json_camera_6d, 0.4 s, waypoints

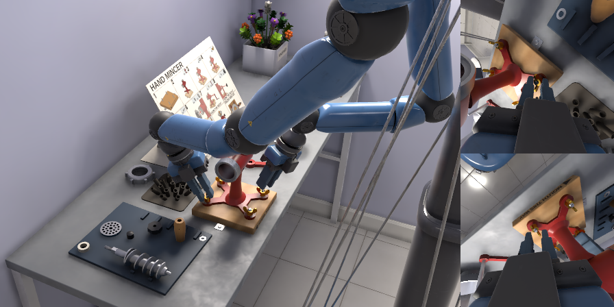R 95 77 1379, -39 73 57, -71 16 -69, 20. L -66 108 1368, 44 79 43, -90 36 26, 17. Base. Camera 901, 1 -83 -55
{"right": {"position": [0.095, 0.077, 1.379], "rotation": [0.593, 0.665, -0.454, -0.707, 0.160, -0.689], "gripper": 0.020}, "left": {"position": [-0.066, 0.108, 1.368], "rotation": [-0.051, 0.501, -0.864, -0.897, 0.357, 0.260], "gripper": 0.017}, "base": [0.000, 0.000, 0.000]}

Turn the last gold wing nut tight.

{"right": {"position": [0.095, 0.093, 1.390], "rotation": [0.825, 0.548, -0.138, -0.411, 0.413, -0.813], "gripper": 0.017}, "left": {"position": [-0.067, 0.109, 1.367], "rotation": [-0.691, 0.602, -0.400, -0.576, -0.126, 0.807], "gripper": 0.017}, "base": [0.000, 0.000, 0.000]}
